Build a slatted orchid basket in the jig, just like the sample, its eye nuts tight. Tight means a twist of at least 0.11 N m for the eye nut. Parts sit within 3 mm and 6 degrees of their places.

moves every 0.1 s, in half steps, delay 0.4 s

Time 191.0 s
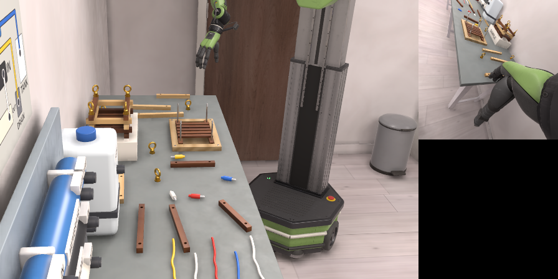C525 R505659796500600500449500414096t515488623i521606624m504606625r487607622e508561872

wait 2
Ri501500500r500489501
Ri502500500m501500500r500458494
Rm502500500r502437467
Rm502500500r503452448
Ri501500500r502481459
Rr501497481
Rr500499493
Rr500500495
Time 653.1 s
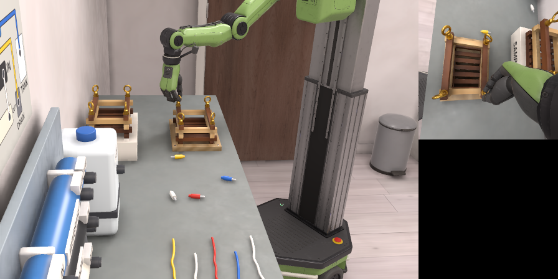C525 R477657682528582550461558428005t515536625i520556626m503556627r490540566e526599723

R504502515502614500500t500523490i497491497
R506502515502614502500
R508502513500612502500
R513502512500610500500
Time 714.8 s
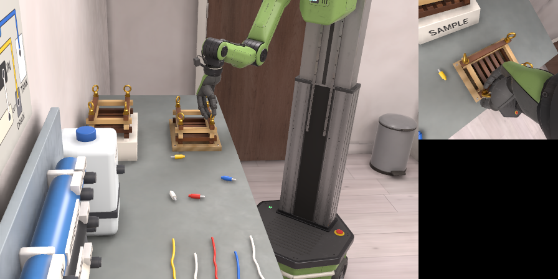C525 R508659649530582451453558567025t516526624i524567626m506566625r490540566e546622715

R502454501496496503500t500484500i500516500m500516500
R501442503491490509500t500484500i500516500m500516500
R504444506485482512500
R509446513482478518500
R516448522481476520500
R525452535480478521500
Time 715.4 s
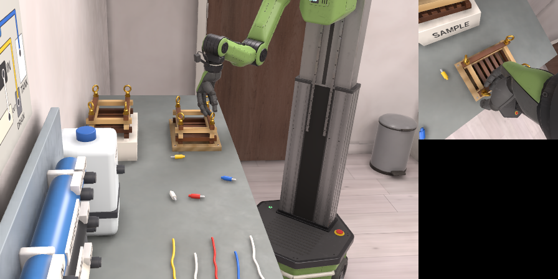C525 R508654649530581450452558566040t515519625i524575626m506575626r490540566e546622715

R534452548480482521500
R540448558478492520500
R543446562475500519500
R538454553478506513500
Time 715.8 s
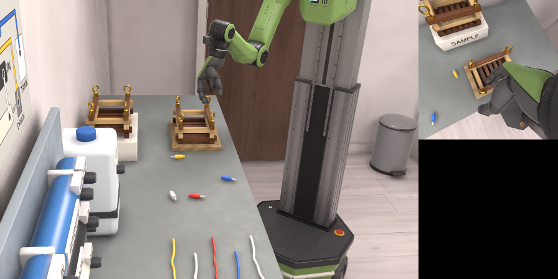C525 R509642651528578444436558550060t515509624i524584626m507584626r490540566e548625721

R529468539483508507500
R515484519490506502500
hold
hold
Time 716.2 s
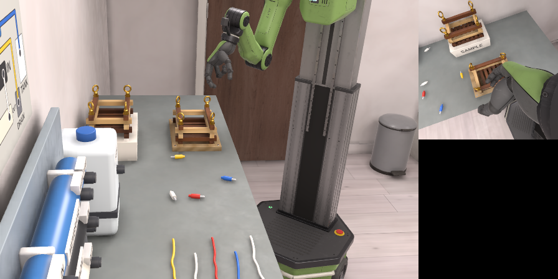C525 R516631663520572434424554536060t515509624i524584626m507584626r490540566e554632734

hold
hold
hold
hold
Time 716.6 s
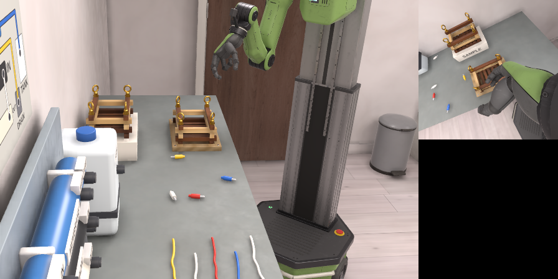C525 R520626668515567427424555535060t515509624i524584626m507584626r490540566e557633741

hold
hold
hold
hold
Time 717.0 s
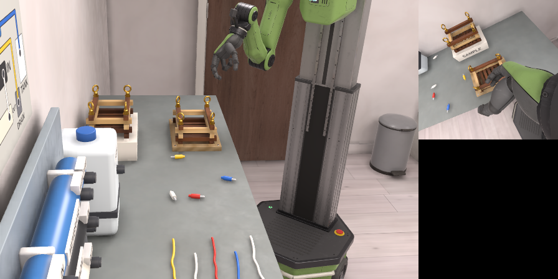C525 R520627668515567427424555535060t515509624i524584626m507584626r490540566e557633740

hold
hold
hold
hold
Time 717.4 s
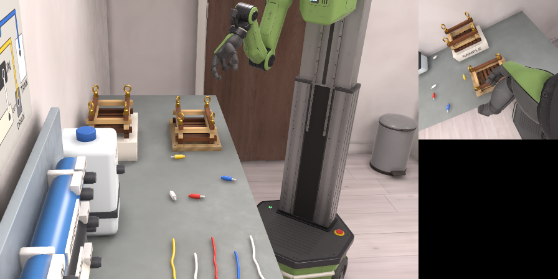C525 R520627668515567427424555535060t515509624i524584626m507584626r490540566e557633740

done
